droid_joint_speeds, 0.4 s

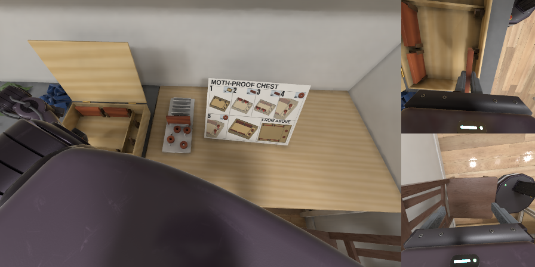R joints -3 2 91 98 18 -101 -133, 30 -609 913, 0 0 -100, -42 91 0, 110. L joints -1 18 75 90 18 -108 22, 147 673 973, 0 -1 -100, -91 -42 0, 11. Torso joints 875. Base. Head 27 61. Camera 110 31 1568, 43 22 -87, 46 -89 0

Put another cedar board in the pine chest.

[0.00, 0.00, 0.00, 0.00, 0.00, 0.00, 0.00, 0.00, 0.05, 0.13, 0.26, -0.38, -0.21, 0.25, -0.07, 1.00, 0.000, 0.000, 0.000, 0.000, 0.00, 0.00]
